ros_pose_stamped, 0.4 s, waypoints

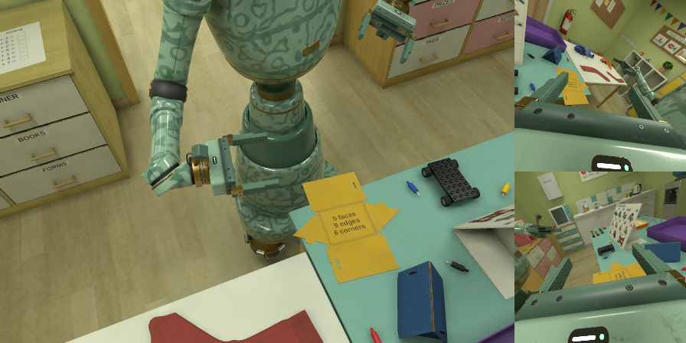R 352 -331 1012, 50 86 -7, 86 -50 -5, 110. L 294 100 1033, 46 -88 -7, -80 -45 40, 110. Base. Camera 772 -655 1676, -49 35 -80, 65 76 -7
right_pose: {position: {x: 0.3522, y: -0.3312, z: 1.0122}, orientation: {x: -0.642, y: -0.350, z: -0.582, w: 0.355}}
right_gripper: {position: 0.1100}
left_pose: {position: {x: 0.2937, y: 0.1003, z: 1.0333}, orientation: {x: 0.691, y: -0.242, z: 0.498, w: 0.466}}
left_gripper: {position: 0.1100}
base: {forward: 0.0000, left: 0.0000, turn_left: 0.000}

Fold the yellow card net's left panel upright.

right_pose: {position: {x: 0.3524, y: -0.3312, z: 1.0116}, orientation: {x: -0.642, y: -0.350, z: -0.582, w: 0.355}}
left_pose: {position: {x: 0.2938, y: 0.1003, z: 1.0328}, orientation: {x: 0.691, y: -0.242, z: 0.498, w: 0.466}}
base: {forward: 0.0086, left: -0.0021, turn_left: -0.089}
